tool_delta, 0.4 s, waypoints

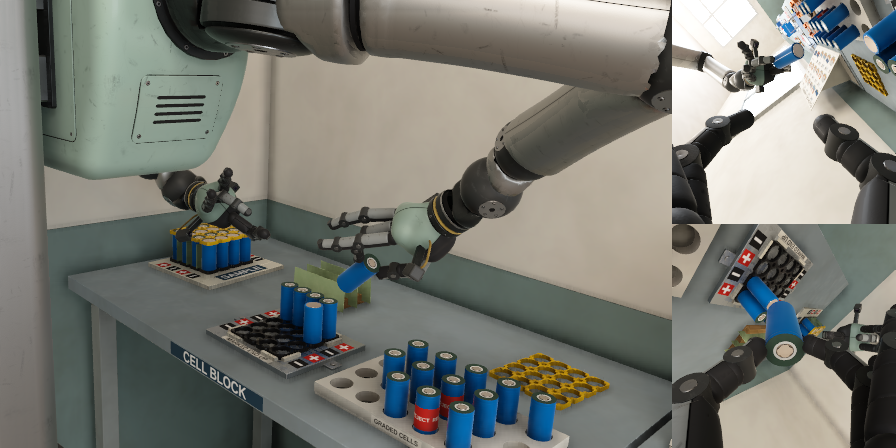R 71 306 980, -56 62 55, -80 -57 -17, 25, tips 0 -22 144, 23 84 143, 0 21 146, -23 78 145. L -128 304 1181, 69 8 -72, 45 73 51, 47, tips 0 33 144, 23 -100 131, 0 -31 147, -23 -102 129. Base. Camera 511, 1 25 97, 100 -5 0

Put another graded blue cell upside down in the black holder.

R468537552469469498486t500526489i500505497m500462480 L497493521510494503501t500500500i500498497m500500500r500500500 B500500500
